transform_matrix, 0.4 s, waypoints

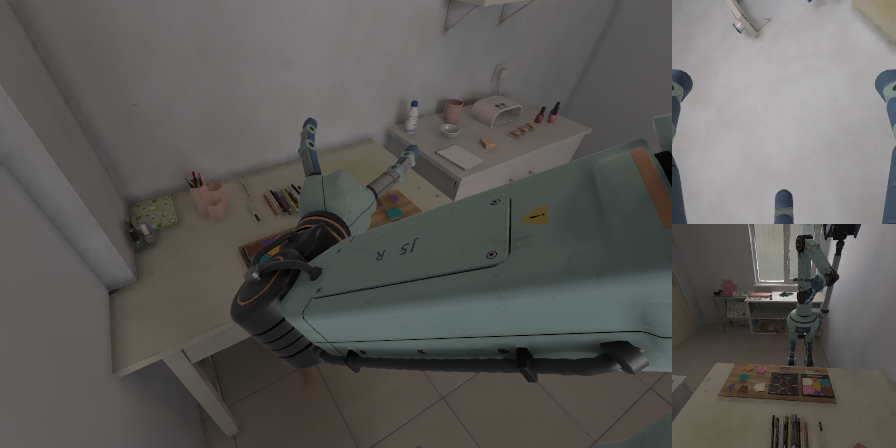R 384 -29 1195, 74 -67 -7, 60 71 -37, 142, tips 0 -82 147, 71 41 147, -71 41 147. Base. Camera 49 173 1447, 65 -34 -68, -46 -89 0
matrix: -0.297 0.600 0.743 0.384 -0.235 0.708 -0.666 -0.029 -0.926 -0.372 -0.069 1.195; gripper: 0.142; thumb: 0.000 -0.082 0.147; index: 0.071 0.041 0.147; middle: -0.071 0.041 0.147
base: 0.000 0.000 0.000

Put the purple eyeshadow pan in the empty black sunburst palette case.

matrix: -0.297 0.601 0.742 0.385 -0.234 0.708 -0.667 -0.030 -0.926 -0.372 -0.070 1.195
base: 0.101 -0.046 -0.001
